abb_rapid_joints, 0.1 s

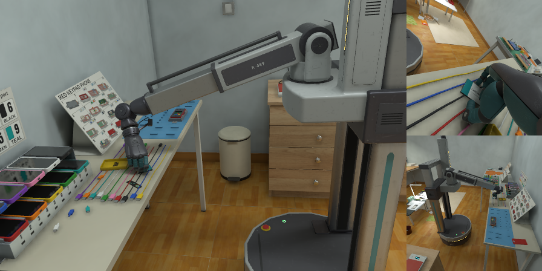R joints -4 72 247 34 -89 -120, 676 142 779, 1 0 -100, -47 88 0, 20, tips 16 21 105, 16 76 105, 6 36 87, -8 32 79, -18 32 71. Torso joints 701. Base. Camera 306 1245 1405, 11 -91 -40, -99 -9 -7
MoveAbsJ [-4.1,72.2,247.2,33.5,-89.0,-119.6], vmax, fine, tool0;
g_MoveTo 20.5;
Set_thumb [16.2,20.5,105.1];
Set_index [16.5,75.8,105.2];
Set_middle [6.3,36.2,86.9];
Set_ring [-8.4,31.6,78.5];
Set_little [-18.0,32.4,70.5];
Set_torso [701.2];
Set_base [0.0,0.0,0.0];

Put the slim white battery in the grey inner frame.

g_MoveTo 14.4;
Set_thumb [17.2,24.3,104.2];
Set_index [17.5,71.1,105.2];
Set_middle [6.3,36.3,87.1];
Set_ring [-8.4,31.4,78.0];
Set_little [-17.5,32.5,70.9];
